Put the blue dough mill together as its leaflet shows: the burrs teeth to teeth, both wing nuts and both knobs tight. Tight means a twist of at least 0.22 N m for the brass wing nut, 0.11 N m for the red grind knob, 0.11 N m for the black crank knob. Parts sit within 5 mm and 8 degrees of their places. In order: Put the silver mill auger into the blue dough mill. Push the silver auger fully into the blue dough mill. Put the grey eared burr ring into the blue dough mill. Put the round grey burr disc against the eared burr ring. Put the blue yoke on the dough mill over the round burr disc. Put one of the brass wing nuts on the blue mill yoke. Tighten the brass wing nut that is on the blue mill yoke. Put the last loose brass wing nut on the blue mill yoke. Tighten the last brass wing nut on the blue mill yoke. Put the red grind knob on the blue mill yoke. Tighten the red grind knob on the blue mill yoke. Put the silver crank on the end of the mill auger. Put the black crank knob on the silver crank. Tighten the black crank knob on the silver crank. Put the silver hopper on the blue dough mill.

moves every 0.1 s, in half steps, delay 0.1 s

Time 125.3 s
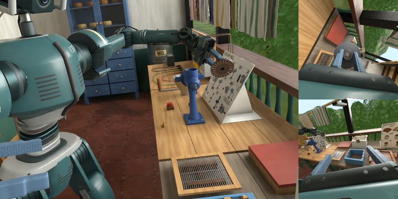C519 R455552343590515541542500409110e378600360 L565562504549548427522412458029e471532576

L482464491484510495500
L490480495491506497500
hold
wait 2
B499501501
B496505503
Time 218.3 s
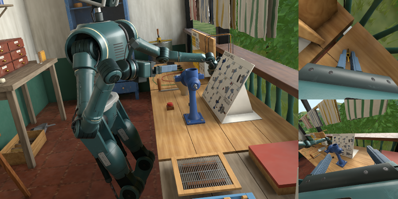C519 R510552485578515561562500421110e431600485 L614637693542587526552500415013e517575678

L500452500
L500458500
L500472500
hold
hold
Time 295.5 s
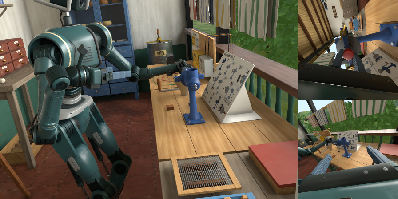C519 R472552481579515560561500421110e393600481 L543591589502501400542591502030e470596660

L500500500500500454500e496506487
L500500500501500411500
L500500500502500388500
L500500500502500384500e496508482
L500500500502500384500
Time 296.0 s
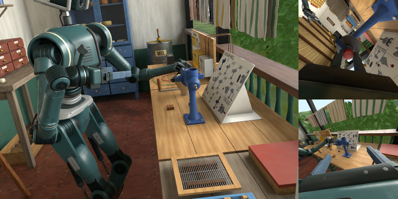C519 R472552481579515560561500421110e393600482 L543591589503501400587548503030e469597658

L500502500502500384500
L501502502502500384500e499506484
L501502502502500384500
L503502501504500383500
L503502501504500383500
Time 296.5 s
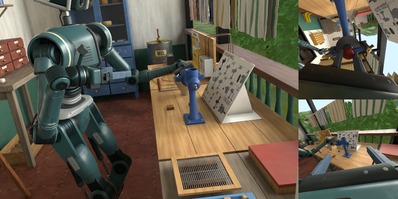C519 R472552481579515560561500421110e393600482 L543591589503500400580440502030e468599653

L503502501504500383500e501504485
L503500501504500383500
L503500501504500383500
L503500501504500383500
L504500501504500383500e503500489
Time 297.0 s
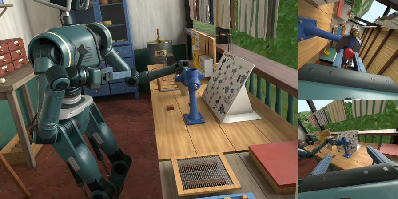C519 R472552481579515560561500421110e393600482 L543591589502500400489401500030e468601650

L504500501504500383500
L503498501504498383500
L503498501504498381500e499502492
L503498501504498383500
L503498501502498384500
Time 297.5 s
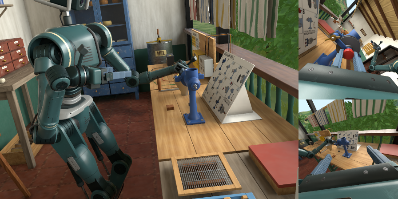C519 R472552481579515560561500421110e393600482 L543591589502500400413450498030e468601647

L503496501502498384500e499502492
L501496502502498382500
L501496502502500382500
L501496502500500382500e499502490
L501496502500500382500
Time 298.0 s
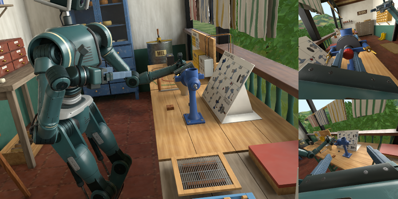C519 R472552481579515560561500421110e393600482 L543591589502502400413550499030e468601646

L499498503500500382500
L499498503501500384500
L499498503501502391500e499502492
L499498503501502430500
L499500503502500472500
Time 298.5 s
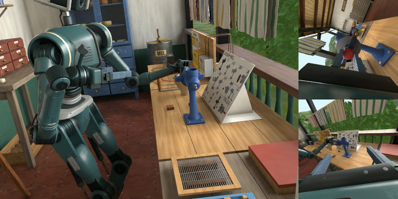C519 R472552481579515560561500421110e393600482 L543591589503501400495600501030e468601644

hold
hold
L499500503501500502515
L499500503501500502510
hold
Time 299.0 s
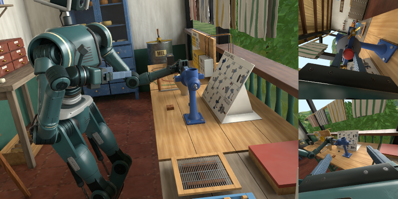C519 R472552481579515560561500421110e393600481 L543590589503501400500600501041e468602644

hold
hold
hold
hold
hold
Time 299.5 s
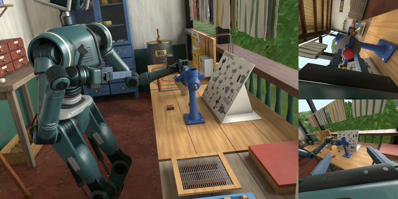C519 R472552481579515560561500421110e393600481 L543591589503501400500600501040e468602644

L500500500500500506500
L500500500498500547500
L500500500497500589500
L500500500498500612500e499498503
L500500500498500616500
L499500498498500616500
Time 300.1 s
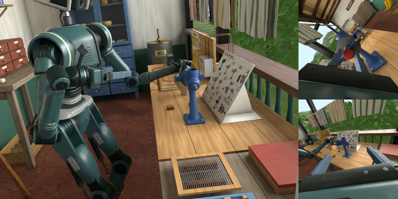C519 R472552481579515560561500421110e393600482 L543591589503501400441581499040e468601645

L500500500498500616500
L498500501498498616500e499500504
L500500500498498616500
L500500500498500616500
L501500502498500616500e502500508
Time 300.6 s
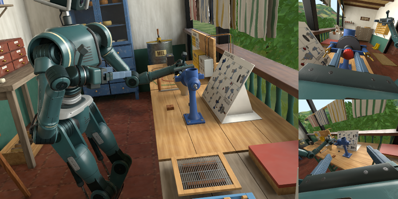C519 R472552481579515560561500421110e393600482 L543591589503501400400501497040e468601646

L501500502498500618500
L499500498500500618500
L499500498499500616500e500498506
L500498500498498616500
L500500500498498616500
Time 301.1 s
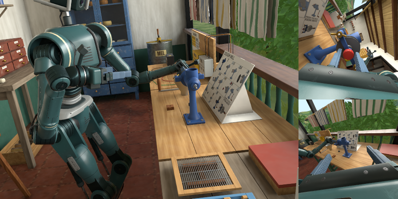C519 R472552481579515560561500421110e393600481 L543591589502501400449414498040e468601649

L501500502498498616500
L501500502498500616500e501498508
L500500500498500616500
L500500500498500616500
L500500500498500616500e500496513
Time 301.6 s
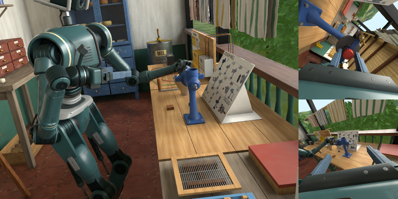C519 R472552481579515560561500421110e393600481 L543591589503501400557418501040e468600652

L500500500498500618500
L500500500499500616500
L500498500499500616500e502494512
L500498500498498616500
L500498500498498618500
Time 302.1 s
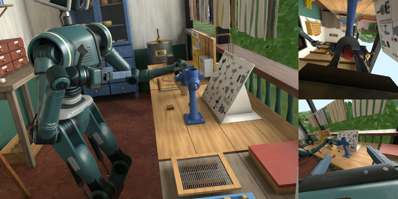C519 R472552481579515560561500421110e393600481 L543591589502501400600498502040e469599655

L500502500498500616500
L502500499498500616500e504494511
L500500500498500610500
L500500500499500570500
L501500502500500527500
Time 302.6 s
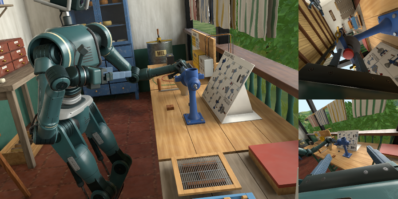C519 R472552481579515560561500421110e393600481 L543591589502501400553585502040e469597659

hold
L500500500500500500479
hold
hold
hold
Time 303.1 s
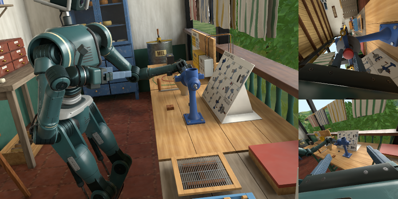C519 R472552481579515560561500421110e393600481 L543591589502501400542591502031e469597660

L499500498499500492500
L499500498500500454500
L499500498501500411500
L500500500502500388500e495510478
L500500500502500384500
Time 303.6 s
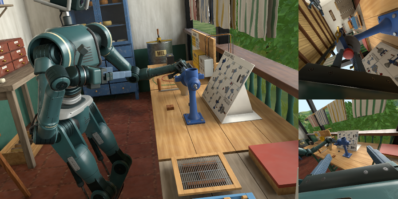C519 R472552481579515560561500421110e393600481 L543591589503501400575566503030e469598657

L500502500502502384500
L500502500502502384500
L500502500502500384500e498506482
L502502499502502384500
L502502499504502383500
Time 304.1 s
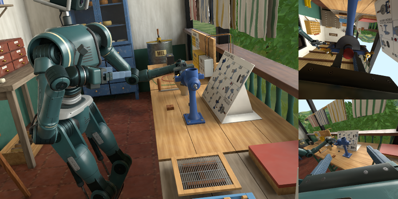C519 R472552481579515560561500421110e393600482 L543590589503500400598478503030e468599654

L502502499504500383500
L502502499504500383500e501504485
L504502499504500383500
L504500501504500383500
L504500501504500383500
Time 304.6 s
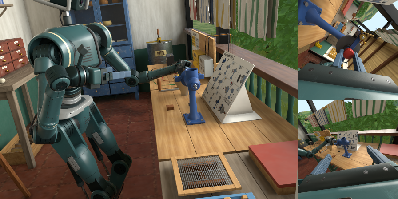C519 R472552481579515560561500421110e393600482 L543591589502500400520402501030e468600650

L504500501504500383500e503502489
L504500501504500383500
L504498501504498383500
L504498501504498381500
L504498501504498381500e498502488
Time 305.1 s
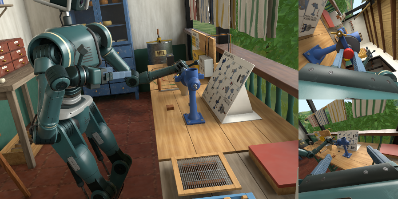C519 R472552481579515560561500421110e393600481 L543591589501500400433426499030e468601648

L503496501502498382500
L502496499502498382500
L502496499501498384500
L500496500501498384500e499502490
L500496500500500382500
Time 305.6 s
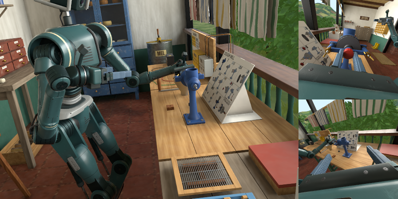C519 R472552481579515560561500421110e393600482 L543591589502502400405531499030e468601646

L500496500500500382500
L498496501500500382500
L498498501500502382500e499502490
L498498501501502391500
L498498501501502430500
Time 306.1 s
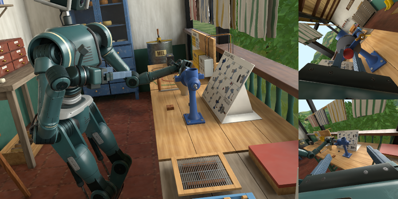C519 R472552481579515560561500421110e393600482 L543591589503501400469595500030e468601644

L498500501500500473500
hold
hold
L498500501500502500514
L498500501500502500510
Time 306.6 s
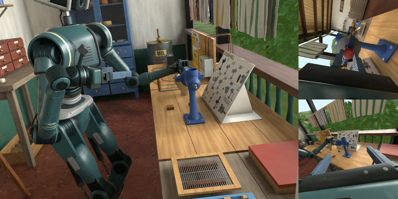C519 R472552481579515560561500421110e393600482 L543591589503501400500600501030e468601644

hold
hold
L500500500501500508500
L500500500500500544500
L500500500499498582500e498502501
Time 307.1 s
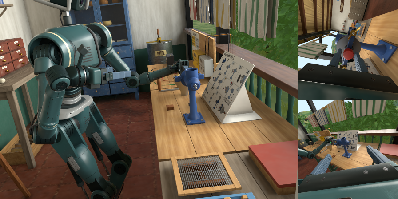C519 R472552481579515560561500421110e393600482 L543591589502501400498600501040e468601644

L500502500498498606500
L500500500498500610500
L500500500498500610500e501498504
L500500500498500610500
L498500501498500610500
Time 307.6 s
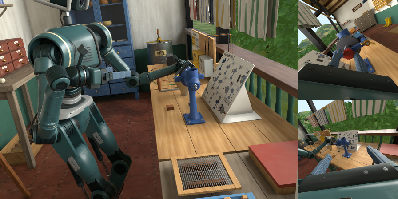C519 R472552481579515560561500421110e393600482 L543591589502501400423564499040e468601645

L500500500499498609500
L500500500499498609500e499500503
L500500500498498610500
L500500500498500610500
L501500502498500610500
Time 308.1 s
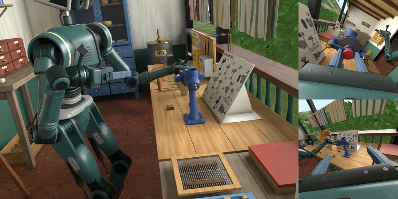C519 R472552481579515560561500421110e393600482 L543591589503501400408462497040e468601647

L501498502498498610500e500500506
L500500500498498610500
L500500500498500610500
L500500500498500610500
L500500500499500609500e500498506
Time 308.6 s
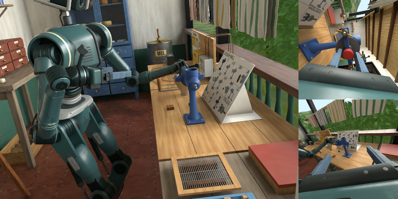C519 R472552481579515560561500421110e393600482 L543591589502501400481402499040e468600650

L499500498499500609500
L500498500498498610500
L501500502497498608500
L500500500498500610500e501498510
L500500500498500610500
